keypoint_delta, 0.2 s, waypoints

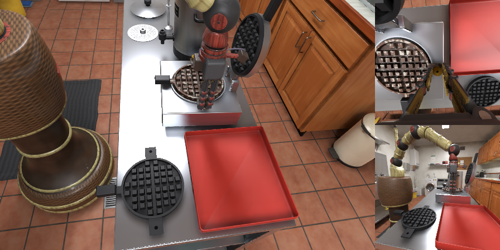R 94 519 481, 1 100 0, 12 0 -99, 27. Camera 1445, 6 81 59, 100 -8 0

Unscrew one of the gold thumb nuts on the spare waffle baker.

R500499500498500494501500506
